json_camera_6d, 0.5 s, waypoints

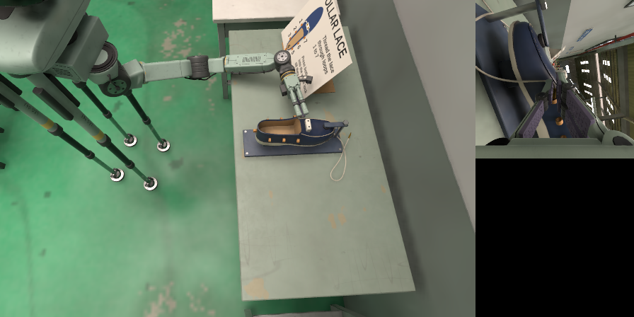R 244 -175 1032, 23 91 -34, -21 -30 -93, 5. Base. Camera 1024, 0 -36 -93
{"arm": {"position": [0.244, -0.175, 1.032], "rotation": [0.949, -0.291, -0.121, -0.210, -0.298, -0.931], "gripper": 0.005}, "base": [0.000, 0.000, 0.000]}

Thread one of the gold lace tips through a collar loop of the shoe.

{"arm": {"position": [0.236, -0.171, 1.030], "rotation": [0.938, -0.304, -0.165, -0.255, -0.283, -0.925], "gripper": 0.020}, "base": [0.000, 0.000, 0.000]}
